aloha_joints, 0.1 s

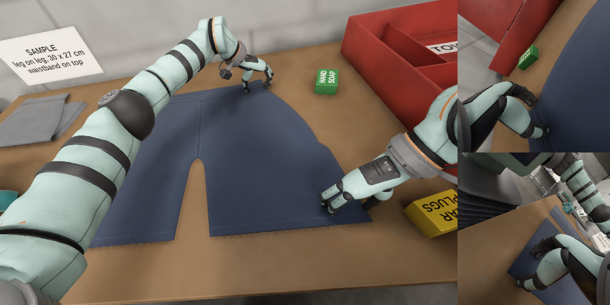R joints 86 51 -53 107 135 -90 -20, 462 -39 813, 0 1 -100, -46 89 1, 46, tips 13 10 105, 18 68 105, 3 69 105. L joints 95 47 -55 41 -103 72 112, 776 241 813, 13 7 -99, -60 80 -2, 46, tips 11 -10 104, 18 -69 105, 4 -69 105. Torso joints 92. Base. Head 26 32. Camera 254 39 1178, 54 37 -76, 41 -90 -15
[1.660, 0.828, -0.955, 0.716, -1.790, 1.260, 1.959, 0.57, 0.011, -0.010, 0.104, 0.018, -0.069, 0.105, 0.004, -0.069, 0.105, 1.494, 0.890, -0.929, 1.870, 2.355, -1.563, -0.355, 0.57, 0.013, 0.010, 0.105, 0.018, 0.068, 0.105, 0.003, 0.069, 0.105, 0.092, 0.000, 0.000, 0.000, 0.451, 0.550]

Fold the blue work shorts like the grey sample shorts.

[1.658, 0.823, -0.952, 0.703, -1.785, 1.258, 1.949, 0.58, 0.013, -0.010, 0.105, 0.018, -0.069, 0.105, 0.003, -0.069, 0.105, 1.496, 0.887, -0.934, 1.866, 2.352, -1.567, -0.353, 0.58, 0.012, 0.010, 0.104, 0.018, 0.069, 0.105, 0.003, 0.069, 0.105, 0.091, 0.000, 0.000, 0.000, 0.450, 0.552]
